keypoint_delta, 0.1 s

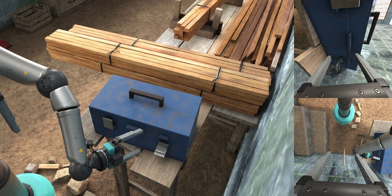R -317 406 283, 0 100 0, 51 0 86, 80. L -38 712 497, 72 29 63, 11 -94 31, 80. Camera 831, -1 70 71, 100 1 0

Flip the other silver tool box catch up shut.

R500499500 L536511493512498487511498487
